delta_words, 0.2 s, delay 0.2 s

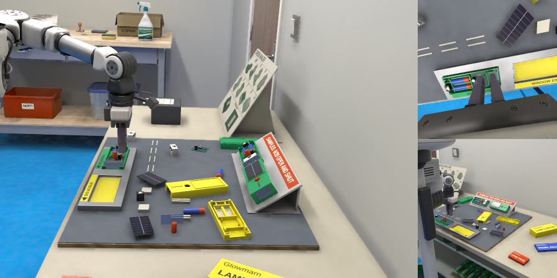R -214 444 1153, 0 100 0, 9 0 -100, 13. Base. Camera 1346, 2 33 94, 100 -5 0

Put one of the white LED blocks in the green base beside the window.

R right 80 up 4 away 86 ccw 7 open 38
